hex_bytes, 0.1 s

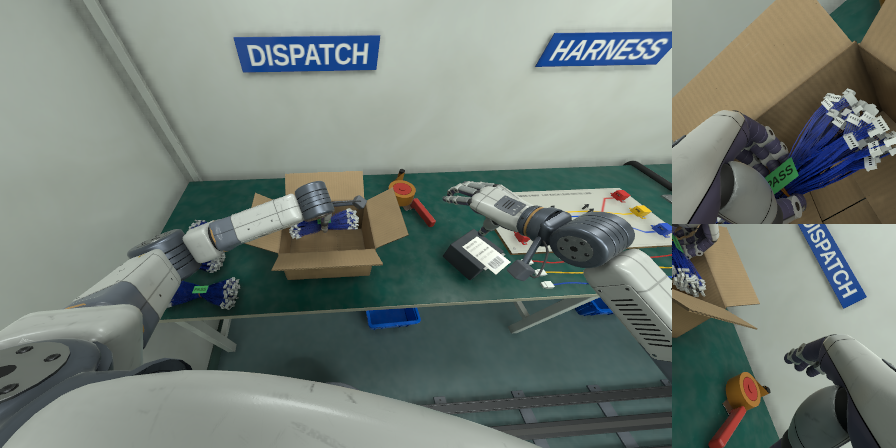R 318 407 371, 2 84 55, -65 -41 65, 96, tips 15 -12 123, 21 106 124, 4 106 125, -13 107 122, -28 104 102. L -35 531 448, 0 100 -1, 6 -1 -100, 26, tips 16 -25 124, 20 -67 125, 4 -66 125, -12 -71 121, -27 -69 109. Base. Camera 663, 0 77 64, 100 0 0

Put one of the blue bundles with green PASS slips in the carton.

8008008008008008000008008008008008008008008008008008008008008008007FC7FD8FC800800800E37800800800800800800800800800800800800800800800800800800
